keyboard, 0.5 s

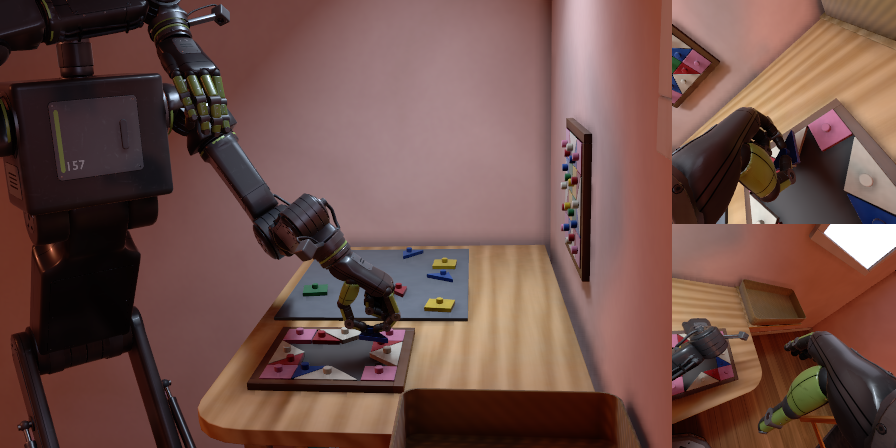R -212 114 1228, 0 100 0, 56 0 -83, 96, tips 15 -12 123, 21 106 124, 4 106 125, -13 107 122, -28 104 102. L 32 475 1226, -1 100 1, -99 -1 15, 3, tips 17 -33 107, 18 -57 108, 7 -45 63, -10 -43 56, -22 -42 50. Base. Camera 1311, -1 23 97, 100 6 0

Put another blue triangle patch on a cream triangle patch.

L> f22 s18 q7 x3
